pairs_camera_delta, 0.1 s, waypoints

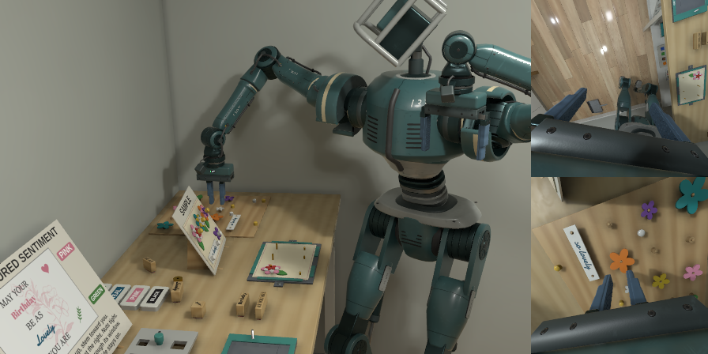R -156 75 2007, 3 94 33, -97 -5 23, 25. L 388 -58 1295, 4 94 33, -76 -18 62, 110. Base. Camera 790, -4 -94 -33

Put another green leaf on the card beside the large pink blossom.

R: position x=-39 y=-21 z=+65 rotation rx=+0.3 ry=+6.9 rz=+2.5 | L: position x=+0 y=+0 z=+0 | base forward=+0 left=+0 turn_left=+0.0
